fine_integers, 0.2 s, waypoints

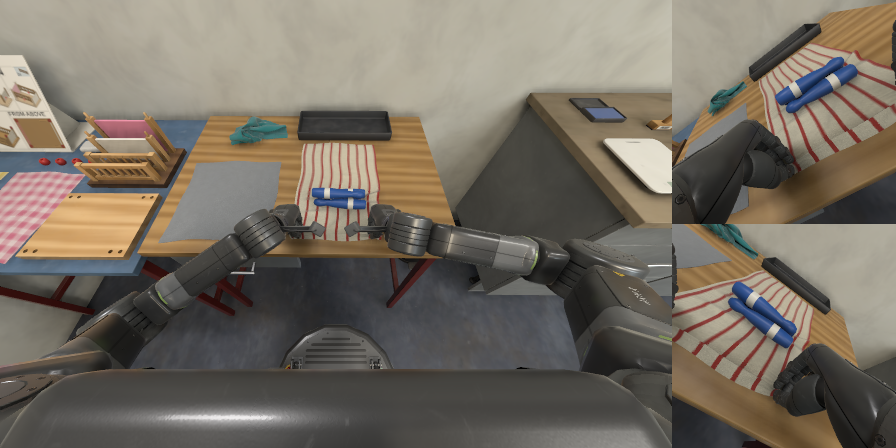R 410 -103 816, 5 9 -99, 100 0 5, 0, tips 15 37 125, 22 50 125, 4 50 125, -12 47 121, -28 51 110. L 410 107 816, 5 -9 -99, -100 0 -5, 0, tips 15 -39 125, 21 -53 126, 4 -47 126, -13 -50 122, -28 -52 109. Base. Head 0 54. Camera 87 0 1358, 54 0 -84, 0 -100 0
40970,-10301,81568,-21990,-22040,-1527,0,1505,3676,12470,2155,5017,12522,390,5022,12492,-1222,4680,12125,-2775,5098,10954,40955,10664,81636,22011,-22036,1535,0,1502,-3880,12515,2088,-5330,12589,393,-4742,12564,-1266,-5017,12173,-2768,-5216,10931,0,0,0,-2,9487

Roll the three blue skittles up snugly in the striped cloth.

41054,-10298,81550,-21990,-22038,-1536,0,1505,4327,12423,2120,4660,12385,387,4727,12575,-1219,4638,12117,-2710,4914,10943,40980,10683,81441,22020,-22021,1510,57,1504,-4638,12412,2088,-4731,12441,396,-4682,12567,-1264,-4720,12168,-2710,-5025,10922,15,2,-1,7,9487
